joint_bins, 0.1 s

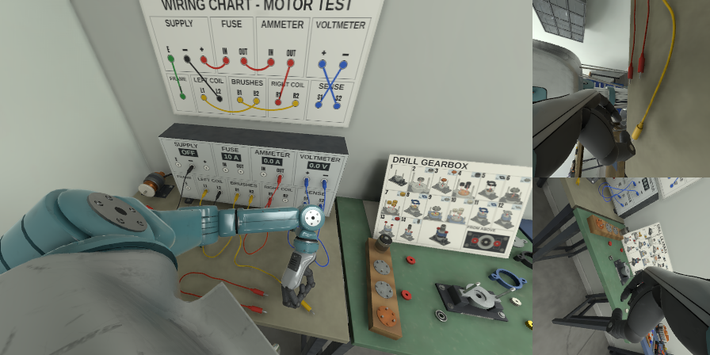R joints -8 30 25 130 52 -83 -51, 376 -371 163, 30 -26 -92, 66 75 0, 11, tips 18 28 106, 17 66 108, 6 43 74. L joints 32 32 -47 90 88 -101 -148, 309 133 38, 0 -53 -85, 100 0 -1, 11, tips 17 -29 107, 17 -66 108, 6 -43 74. Torso joints 406. Base. Head 46 40. Camera 98 61 632, 53 55 -65, 72 -70 0

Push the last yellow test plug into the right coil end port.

128 128 128 128 128 128 128 30 128 128 128 128 128 128 128 128 128 128 128 128 128 128 128 128 28 128 128 128 128 128 128 128 128 128 128 128 128 128 128 128
